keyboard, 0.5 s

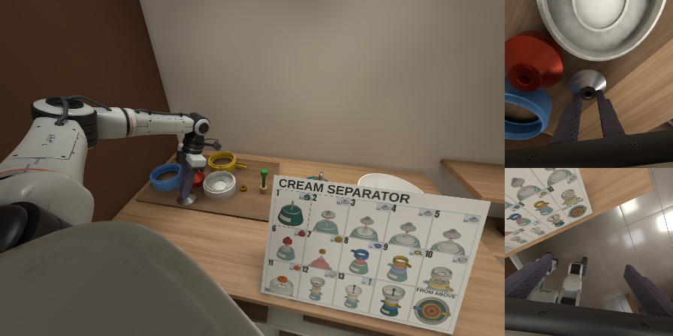R 361 245 22, 0 100 -1, 73 0 -69, 128. L -253 491 490, -31 92 -24, 61 0 -79, 27. Base. Head 43 38. Camera 538, 0 61 79, 100 0 0

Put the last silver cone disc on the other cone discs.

L> d2 r36 e5 x11
